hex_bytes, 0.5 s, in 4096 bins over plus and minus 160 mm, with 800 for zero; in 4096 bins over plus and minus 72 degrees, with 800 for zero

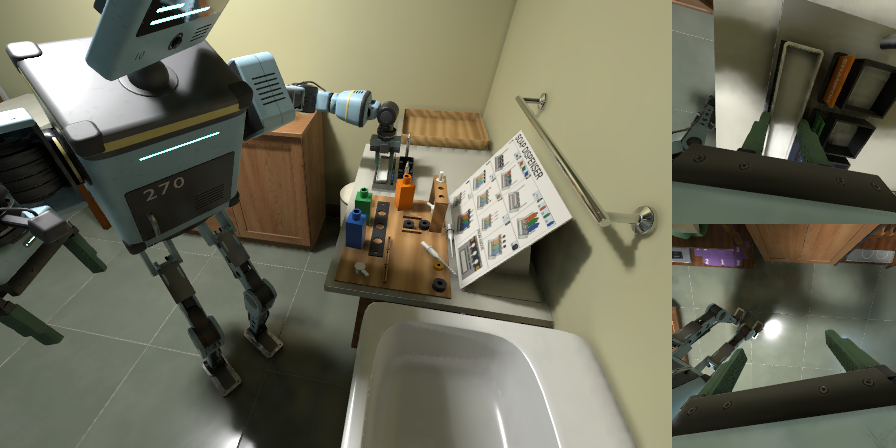R -374 361 274, 16 99 2, 8 1 -100, 110. L 179 625 1095, 0 100 -1, 98 -1 -20, 39. Base. Camera 657, -1 64 77, 100 1 0

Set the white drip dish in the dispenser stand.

8008008008008008000007E98107D7800800800B50800800800
